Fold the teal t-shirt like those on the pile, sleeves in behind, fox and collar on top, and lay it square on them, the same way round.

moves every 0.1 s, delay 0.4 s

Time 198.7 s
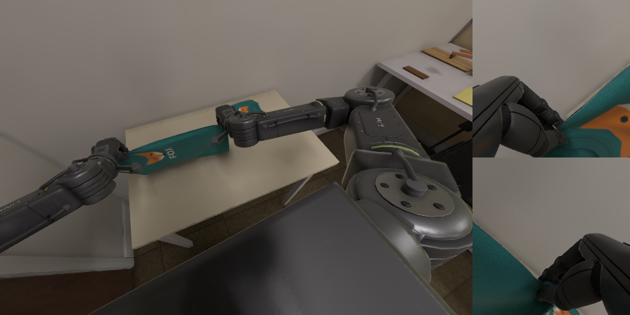C557 R487608358483591538463458583000t513532605i519543606m504543607r490538602l477540592e579569331 L412608325482591538537542417001t513470605i519456606m504456606r489461602l477460592e379569231

R491482517501496500500 L498492505500495500500
R491487518501495500500 L498493505500495500500
R491490519501495500500 L498494505500495500500
R490493521500494501500 L498495506500495500500
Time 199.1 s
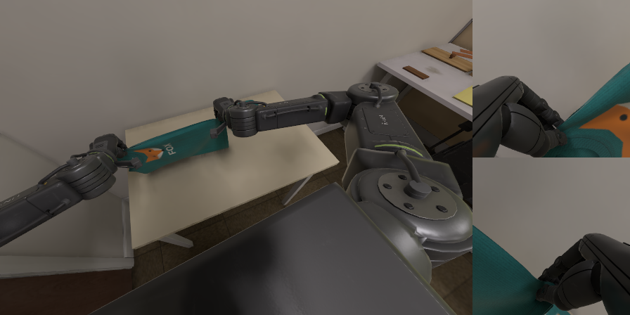C557 R485603363481591537460458582000t513532605i519543606m504543607r490538602l477540592e579567332 L412606327481591538540542419001t513470605i519456606m504456606r489461602l477460592e379568233

R489494522500494501500 L498496506501494500500
R488496523500494501500e492494504 L499496505501494500500e504498513
R489496521501494500500 L499497504501494500500
R492498515 L500497503500495500500e502493511
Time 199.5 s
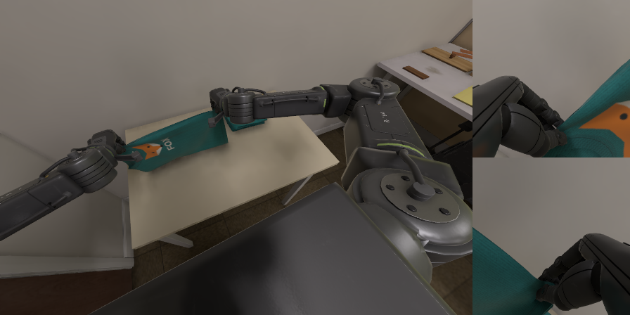C557 R482599368480591537456458579000t513532605i519543606m504543607r490538602l477540592e578565333 L411604329480591537544542421001t513470605i519456606m504456606r489461602l477460592e380568236

R496499508500497500500 Le501491509
R500502500 L500499499
R503505494500501501500 L500500497500501501500
R506508489 L501501496500502500500
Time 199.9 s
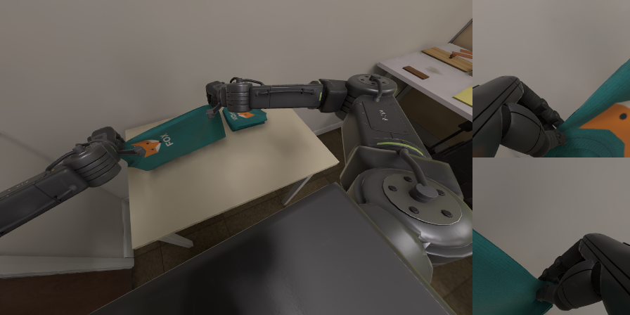C557 R478598375477591535451458576000t513532605i519544606m504543607r490538602l477540592e576564334 L410603330478591536549542424001t513470605i519456606m504456606r489461602l477460592e381568239

R507509487501503500500 L501502495500503500500
R508509485500503500500 L501503495500503500500
R508508485500504500500 L501503494500504500500
R508507484500504500500 L502503494500504500500
